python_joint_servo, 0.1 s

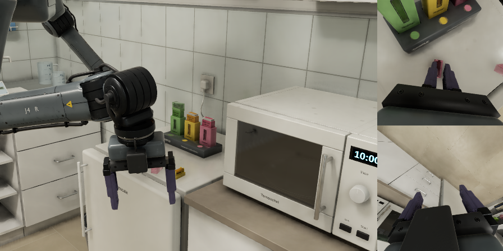R joints -22 -5 24 130 37 -108 40, 252 -390 253, 10 7 -99, -98 16 -9, 94. L joints 0 59 -49 75 -6 -5 -119, 396 472 48, 55 -11 -83, -20 -98 0, 19. Torso joints 710. Base. Camera 169 -1051 615, 23 92 -31, 97 -24 2
right.servo_j([-0.388, -0.081, 0.414, 2.276, 0.651, -1.889, 0.692])
right.gripper.move(0.094)
left.servo_j([0.007, 1.030, -0.854, 1.311, -0.100, -0.083, -2.070])
left.gripper.move(0.019)
torso.move(0.710)
base.move(0.000, 0.000, 0.000)

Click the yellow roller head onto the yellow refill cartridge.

right.servo_j([-0.387, -0.079, 0.416, 2.275, 0.651, -1.891, 0.691])
left.servo_j([0.012, 1.057, -0.872, 1.407, -0.105, -0.101, -2.113])
left.gripper.move(0.030)
